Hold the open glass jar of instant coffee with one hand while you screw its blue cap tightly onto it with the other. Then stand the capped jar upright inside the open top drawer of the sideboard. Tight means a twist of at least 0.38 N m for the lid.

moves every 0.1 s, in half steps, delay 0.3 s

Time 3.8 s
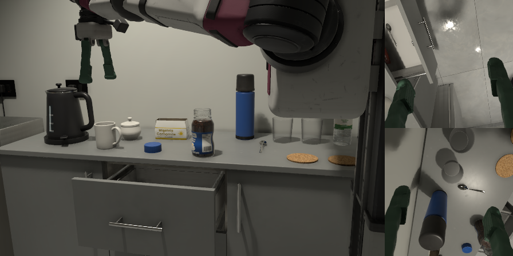C512 R592507589500600500474500404100e574469532 L444516460500600500474500404100e477475411

hold
R500494500 L500494500
R500480500e500482500 L500480500e500480500
R500464500e500462500 L500464498e498468500
R502454498e500454500 L500454498e500454500
R502452498e500454500 L500452498e502450500
R500456500e500456500 L500456500e500458500
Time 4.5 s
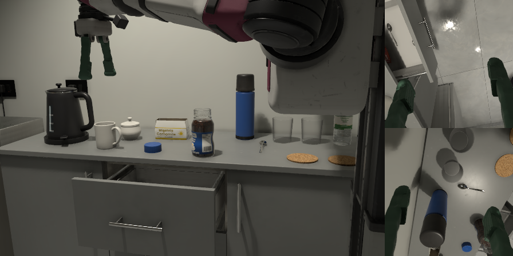C512 R592504589500600500474500404100e574468532 L444512460500600500474500404100e477473411

R500470500e500468500 L500470500e498472500
R500486500e500486500 Le500488500
hold
hold
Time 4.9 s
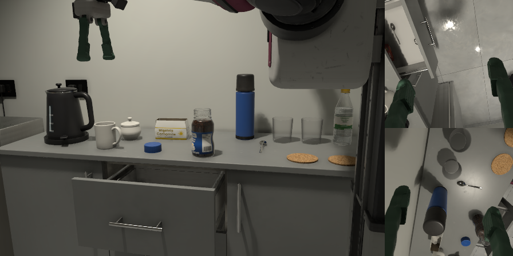C512 R592494589500600500474500404100e574457532 L444503460500600500474500404100e477463411

L500498500
hold
hold
R498500502500498500500
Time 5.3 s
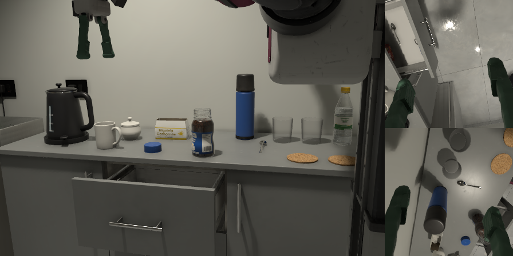C512 R592493589500600500474500404100e574456532 L444502460500600500474500404100e477461411

R490504503500492498500
R481510506498484498500
R471516509496474498500
R461520510496466496500
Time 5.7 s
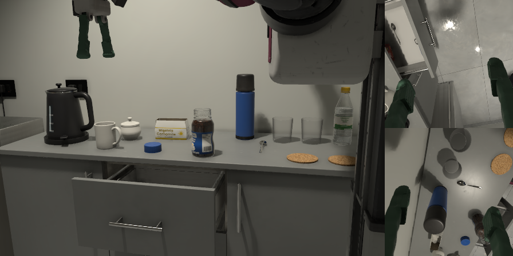C512 R592493589500600500475500403100e574456532 L444502460500600500474500404100e477461411

R451522511496458496500
R441528510496452496500
R431532505496444496500
R422534501494438497500
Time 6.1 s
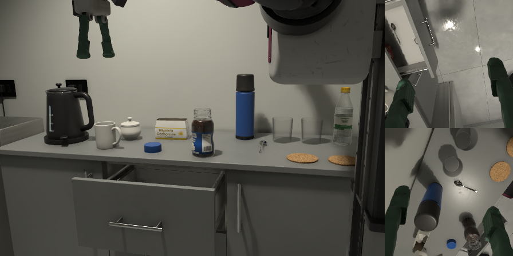C512 R584497591504600498497498400100e574457532 L444502460500600500474500404100e477461411

R412538494494432499500
R405540487494428499500
R402540477496424500500
R397540464496422502500
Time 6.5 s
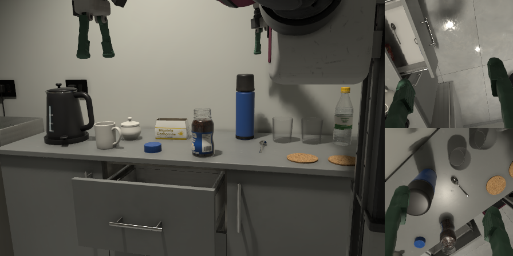C512 R566506591509600497546493412100e575461533 L444502460500600500474500404100e477461411

R398538452494420503500
R399536442493420505500
R406534433495422506500
R415530426495424508500
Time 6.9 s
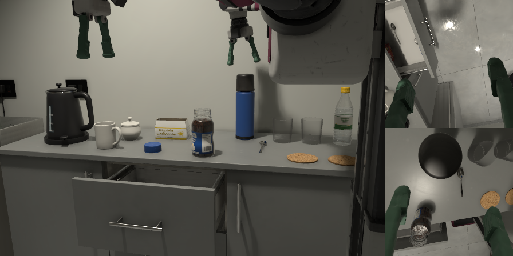C512 R544514584511599499588490453100e575465534 L444502460500600500474500404100e477461411

R423526420495428508500
R433522419495432508500
R443518422495438508500
R453514425495444508500
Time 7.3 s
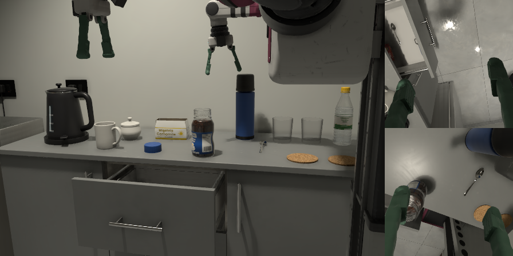C512 R527521570508600501600492502100e575467535 L444502460500600500474500404100e477461411

R464512432495452508500
R473510443495460506500
R480506454498470504500
R487504467498478504500
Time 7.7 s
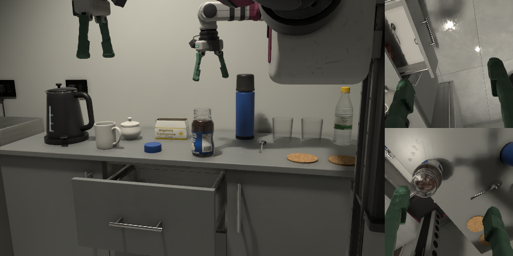C512 R516524553503600502588496546100e574470535 L444502460500600500474500404100e477461411

R494502481498488502500
R497500494498496502500
hold
R500500500500500500500
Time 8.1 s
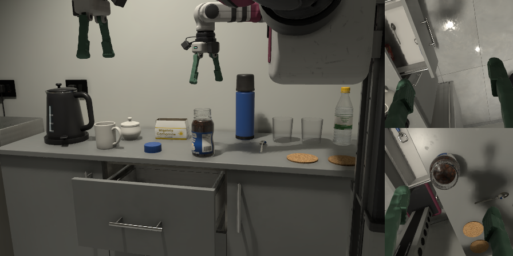C512 R512526544500600501577499564100e574471535 L444502460500600500474500404100e477461411

hold
R500502500500500500480
R498518500
R494540501
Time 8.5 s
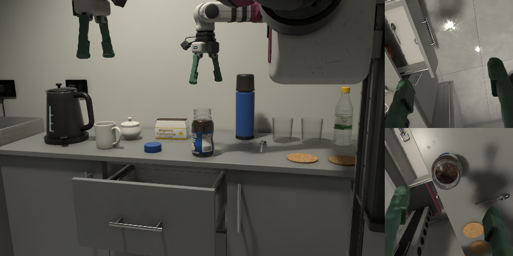C512 R512526543500600500576500565100e574471535 L444502460500600500474500404100e477461411

R490564503
R487580505
R487584505
R490582503
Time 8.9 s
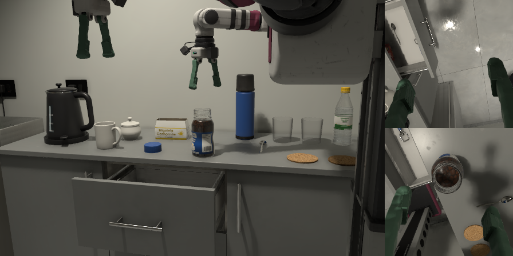C512 R511532544500600500576500565094e573479536 L444502460500600500474500404100e477461411

R496566500
R500548498
R502526498
hold
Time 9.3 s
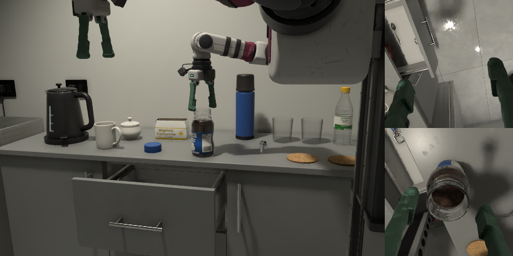C512 R508550544500600499576501565080e569504532 L444502460500600500474500404100e477461411

hold
R500500500500500500460
R500500500500500500460
R500500500500500500460
hold
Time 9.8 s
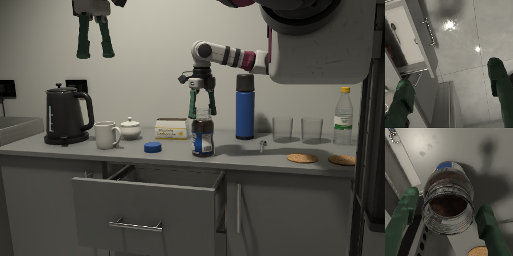C512 R509555544500600500576500565080e568511529 L444502460500600500474500404100e477461411

hold
R500498498500500500460
R500500498500500500460
R500500500500500500460
R500500500500500500490
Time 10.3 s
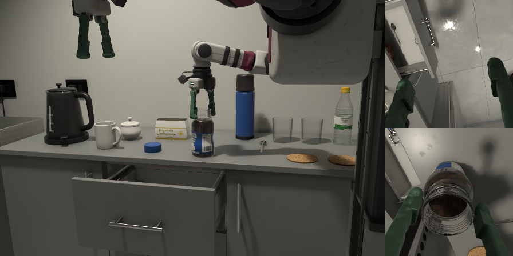C512 R509555544500600500576500565066e568511529 L444502460500600500474500404100e477461411

R500500500500500500490
R500498500500500500490
R500484500
R500468500
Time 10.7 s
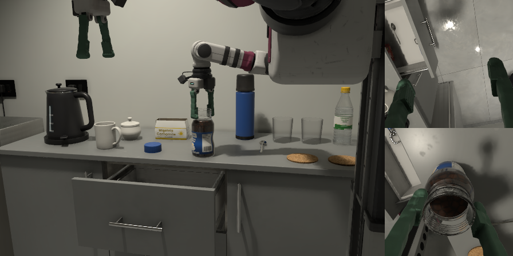C512 R509555544500600500576500565058e568511529 L444502460500600500474500404100e477461411

R500458500
R500454498
R500468496
hold
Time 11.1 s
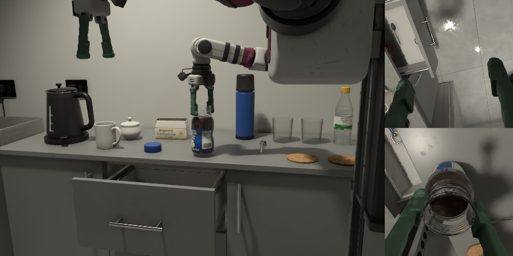C512 R508551545500600500576500565058e568508530 L444502461500600500474500404100e477461411

R500496498
hold
R498496500
R482496496500498504500 L499512506508496497500
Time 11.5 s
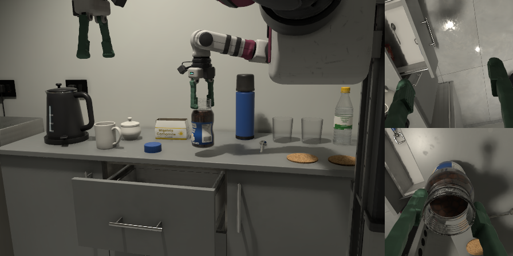C512 R508546544500600500576500565058e569502532 L444502460500600500474500404100e477461411

R459496492497496508500 L499528514519492492500
R432498492497496514500 L496546522530486485500
R413502488494494516500 L491558529536482481500
R401502481494492516500 L491562529540480478500
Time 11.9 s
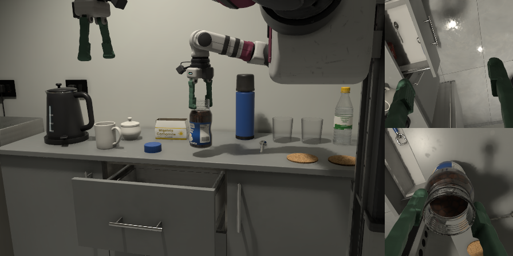C512 R505546544497600499575503566058e565506531 L445505462503600507477507403100e475466410

R400500476496492516500 L493558529544480478500
R401500468496490516500 L494556526544476478500
R403498463497490514500 L494556522540472476500
R406498455499490510500 L494552516539470474500
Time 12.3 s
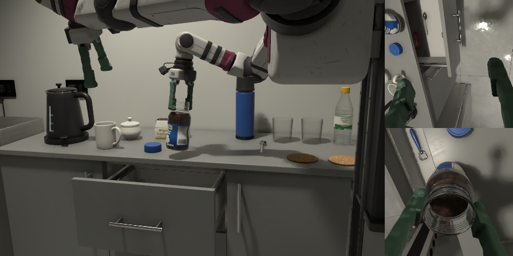C512 R487547541488599494571512569058e551514527 L443516468513594532492533406100e471479406

R408498449499490508500 L495546510537470473500
R413498441499490508500 L492540501537468475500
R418496436501490506500 L492534495537468475500
R422496428502488502500 L493532487535466473500
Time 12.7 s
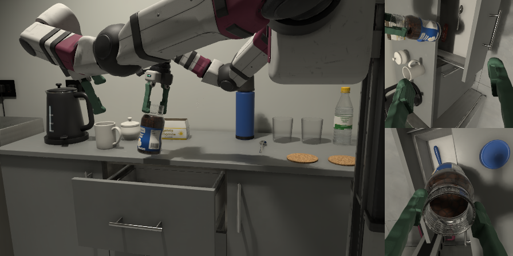C512 R466548533482598491565519574058e530519516 L441528473519576562519559422100e471499398

R429494423500488500500 L492528481531466473500
R436492417500488500500 L489528473529466473500
R440492414502488498500 L489526467529464471500
R446492412502488496500 L490526461529464471500
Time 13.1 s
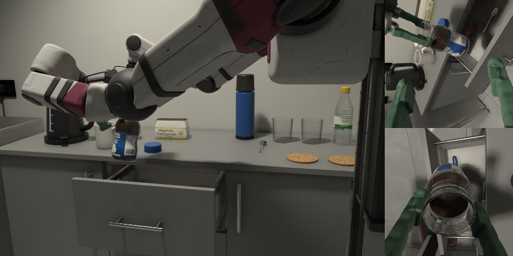C512 R448549518481598490558519579058e513518502 L439536472513554583549570448100e477516391

R452488409500488496500 L490526455529464473500
R457486405500488498500 L491528449527464470500
R461486404500488498500 L491528445527462470500
R463484404500486498500 L494528437525462470500
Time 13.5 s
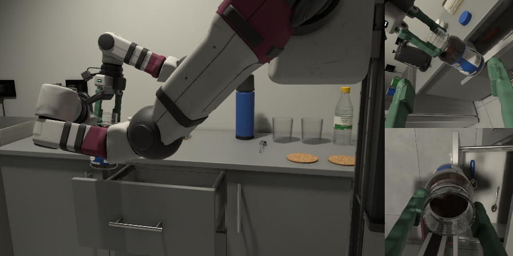C512 R434548497486598490550516585058e498511483 L436543463496530595576562484100e489534381

R467480404498486498500 L494530433525462470500
R470478411498488502500 L495530429523462470500
R476480419498490504500 L495530431523464470500
R482482438498490504500 L484530458521468474500
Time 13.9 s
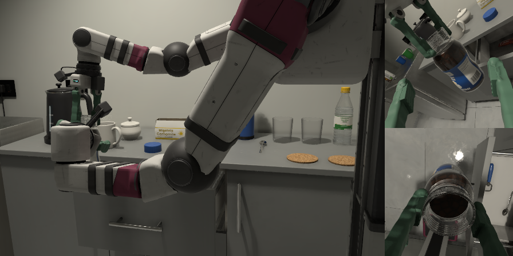C512 R426546478490599489542514589058e492504473 L434549451476517596588546514100e500541375

R486484456498492504500 L471528493518472478500
R492490479 L460520540509484487500
R499496494 L454512578502494496500
R500496502498500502500 L456508586
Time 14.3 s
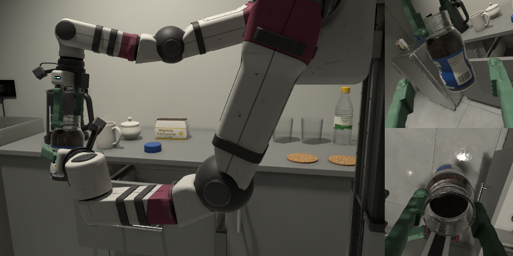C512 R422543462489599487535516592058e489495463 L431556439455509589588522543100e512547370

L461506577
L470502559
L480500544498500502460
L490498525498500502460
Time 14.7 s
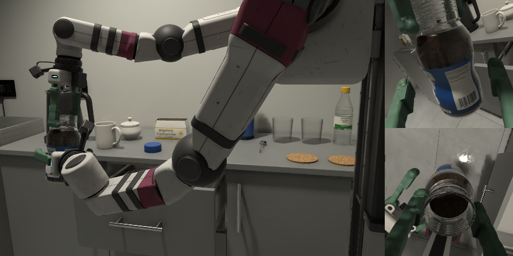C512 R421543460488598486534517592058e488494461 L421559454451508587586516548100e503542382

R502496500 L497498512498500500460
L502498504
hold
L502498498500500500460
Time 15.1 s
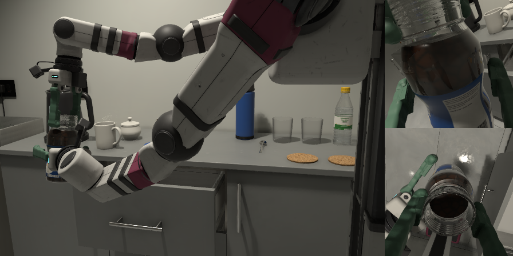C512 R421542460488598486534517593058e488494461 L417559461451508587586517548100e495534390

L502498498500500500460
L500498498500500502460
L500498498500500502490
L502498498500500500490
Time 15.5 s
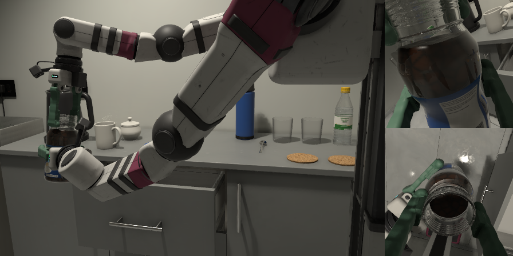C512 R421542460488598486534518592058e488495461 L417559462451509586586517548079e495533390

R504496500 L502496498500500500490
hold
L500498498
hold
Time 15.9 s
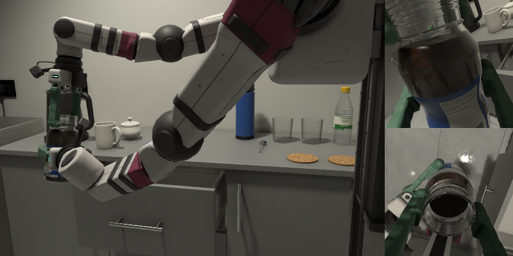C512 R421542460488598485534518592058e488495461 L417559462450509586586517548078e495533390

hold
hold
hold
R502500500502500498522
hold
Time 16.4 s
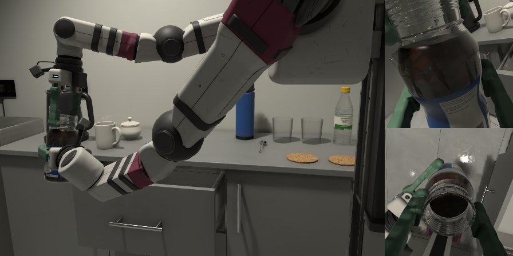C512 R421542460488598485534518592058e489495461 L417559462451508587586518548078e495533390

hold
R502498500500500500500
hold
hold
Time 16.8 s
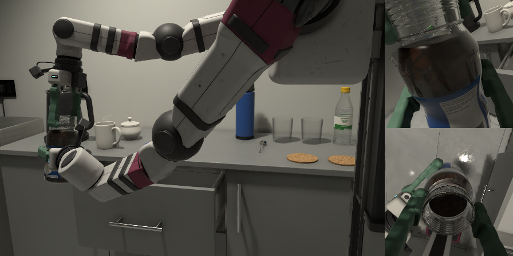C512 R421543460488598486534517592064e488494461 L417560461450509586586517548078e495533390

R504488500
R508464503
R515448515500500498500
R524446539499500494500
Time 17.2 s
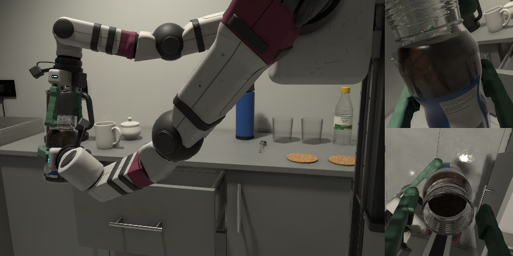C512 R421542460488598486534517592080e488494461 L417560461450509586586518548078e495533390

R534460562497500490508
R542488582495500485500
R539512596497502488500
R525526599503506494500
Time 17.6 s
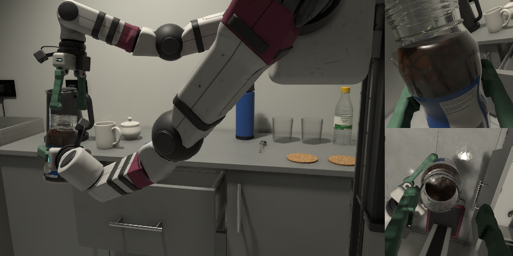C512 R424532466491599486534517592080e488494465 L417559461451508586586518548078e495533390

R517536596506508501500
R515540594510510503500
R519542594512512505500
R523544593511512507500
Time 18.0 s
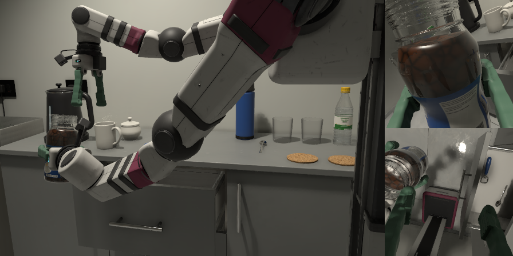C512 R431536490496599486539515591088e490496479 L417560462451509586586518548078e495533390

R529546591511512507500
R536544588511512507500
R542544584511512507500
R547546581513514509500
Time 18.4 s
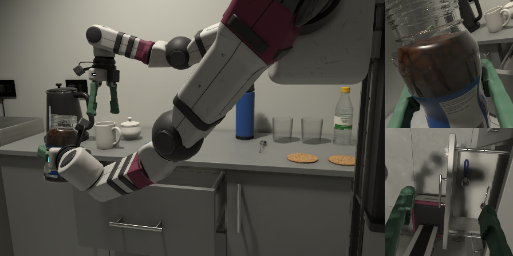C512 R435546510491599494546509588088e496503489 L417559461451509586586518548078e495533390

R553546579513514509500
R557546578513514509500
R557546576513514511500
R557544574513514511500
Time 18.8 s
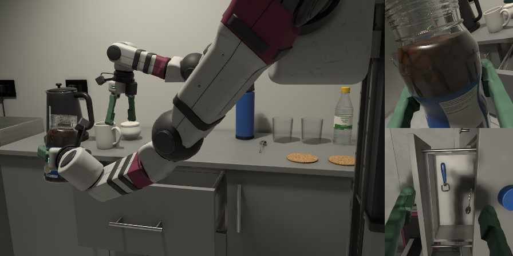C512 R445557529485599504555505584088e506514498 L417560461451509586586518548078e495533390

R557544574513514509500
R553544573513514509500
R544538564511512507500
R533528551508510505500
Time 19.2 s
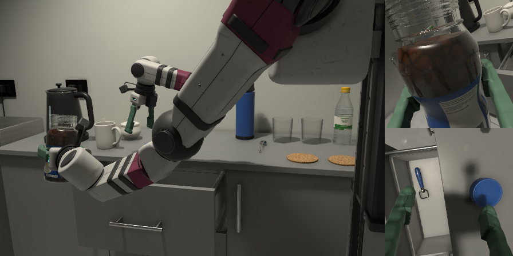C512 R455566544479597514562502578088e517522503 L417559462451509587586518548078e495533390

R523518532506506505500
R511506513
hold
hold
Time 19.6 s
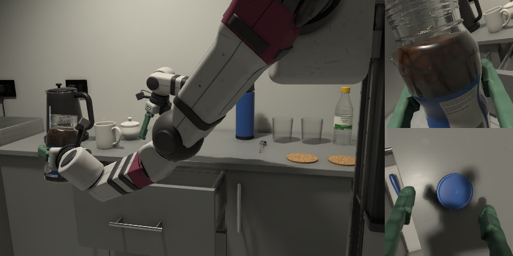C512 R464574557476594522568500573088e526525508 L417559462451509586586518548078e495533390

hold
hold
hold
hold
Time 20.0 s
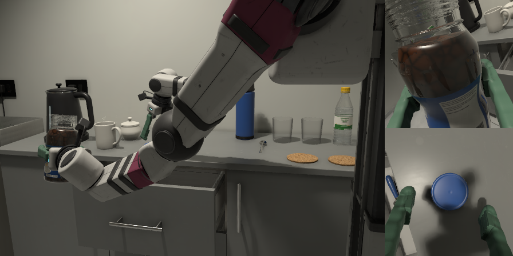C512 R464574558475594523569500573088e528526509 L417560461450509586586518548078e495533390

hold
R498514504500502500496
R493530509
R491542513
R489546515
R491540511
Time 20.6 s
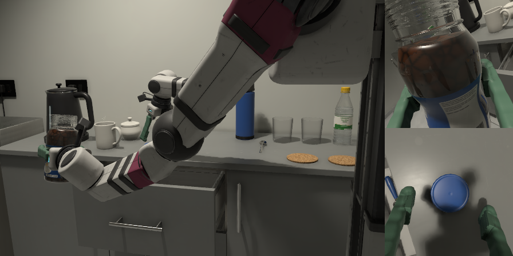C512 R464578559476594523569500572087e525525508 L417559461450509586586518548078e495533390

R493528507
R498514504
hold
hold
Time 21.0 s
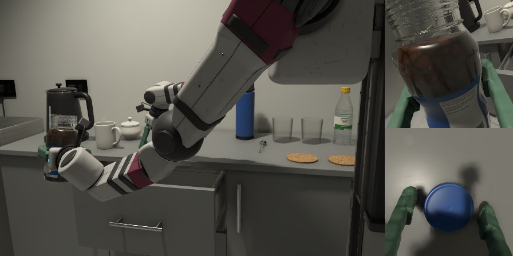C512 R462586562476594523569500572084e518520506 L417560462450509586586518548078e495533390

R502500500500500500460 L502496500
R502500500500500500460
R500498500500500500460
hold
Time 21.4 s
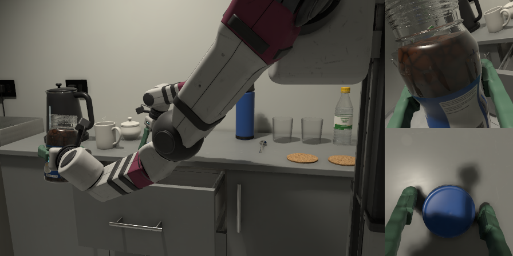C512 R461587562476594523569500572084e515517506 L417559462450509586586518548078e495533390

R502498498502500500460
R502498498502500500460
R502498498500500502490
R502500500500500500490
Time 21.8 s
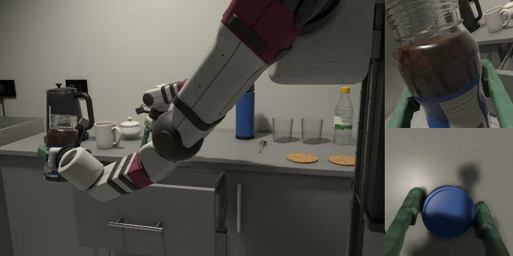C512 R461587562476594524569500572065e515517506 L417559462450509586586518548078e495533390

R502498500500500500490
R502486496
R504472496
R506464497
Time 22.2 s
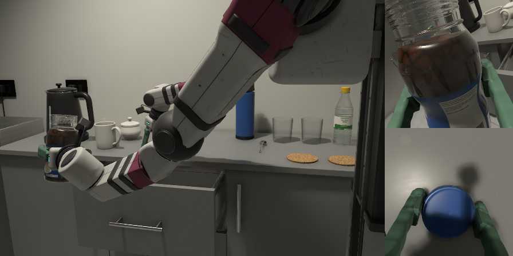C512 R461587562476594524569500572064e515518506 L417559462450509586586518548078e495533390

R509462495
R507476495
R502492498
hold
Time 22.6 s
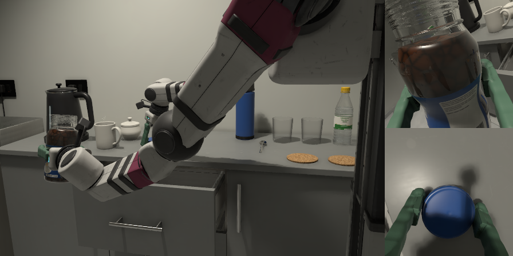C512 R462581561475594524569500572064e520522507 L417559462451508586586518548078e495533390

hold
R494486483500496500500
R485472464498494502500
R477462446496492504500
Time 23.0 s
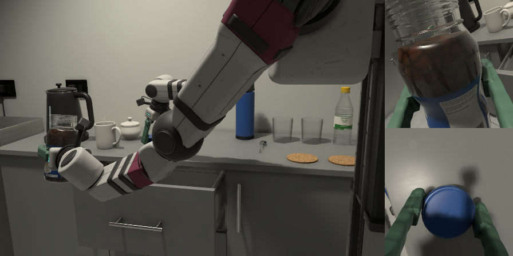C512 R462579561475594524569500572064e523523508 L417559462450509586586518548078e495533390

R468452435496490504500
R463444428496488504500
R461440424496486504500
R461438424494486503500
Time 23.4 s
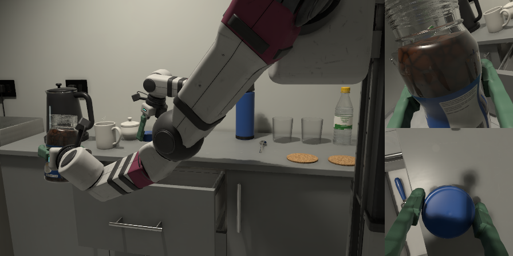C512 R457571550472594521565503576064e524526505 L417559462451508586586518548078e495533390

R461438424493486505500
R459438422493486505500
R461440422496488504500
R462442418496488504500
